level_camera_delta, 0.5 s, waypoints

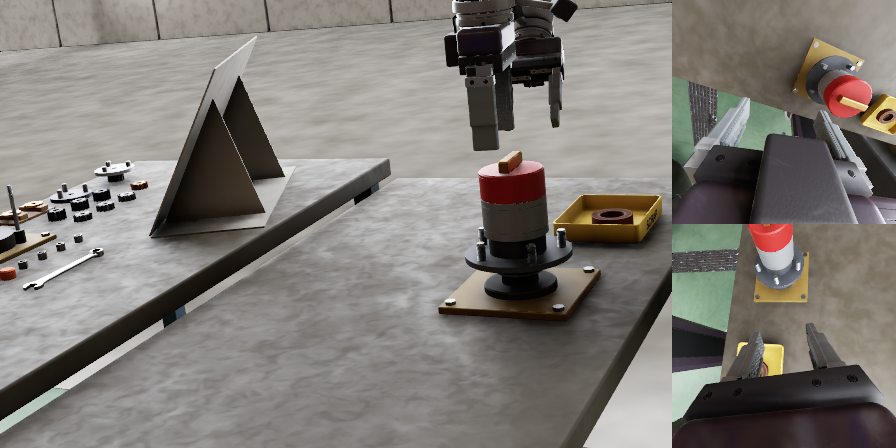R 248 330 1630, -17 77 -62, -96 0 26, 60. L 151 267 1278, 0 100 0, 31 0 95, 94. Base. Camera 520, -3 27 96, 99 12 0

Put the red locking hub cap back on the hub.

done
